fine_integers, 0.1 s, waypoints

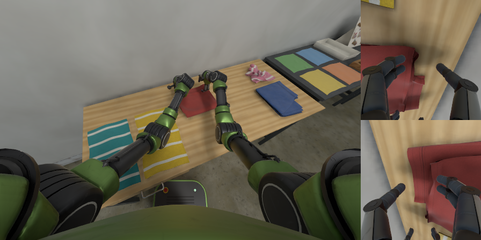R 839 -166 880, 37 16 -92, -84 -38 -40, 64, tips 0 -41 146, 12 40 146, -12 40 147. L 774 23 875, 27 11 -96, 86 42 29, 63, tips 0 41 146, 12 -40 147, -12 -40 147. Base. Head 0 57. Camera 106 0 1530, 54 0 -84, 0 -100 0
83886,-16595,88047,-23349,15143,-3242,6421,0,-4119,14563,1152,3997,14635,-1151,4027,14653,77373,2303,87531,15614,25030,3558,6334,0,4086,14575,1152,-3951,14689,-1151,-3965,14689,0,0,0,-1,10016

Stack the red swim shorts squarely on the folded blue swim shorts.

78978,-19908,88811,-23859,15480,-2750,6459,0,-4151,14563,1152,4045,14636,-1151,4093,14650,71630,-926,88230,15674,24927,3762,6356,0,4111,14573,1152,-4002,14690,-1151,-4017,14690,20,9,0,30,10013
